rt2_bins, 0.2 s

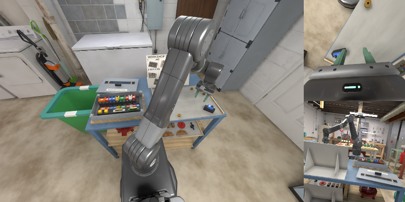R 347 -454 140, 0 0 -100, 78 63 0, 53. Camera -91 -16 667, 66 -12 -74, -18 -98 0

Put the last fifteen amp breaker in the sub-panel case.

0 114 88 128 128 129 143 132
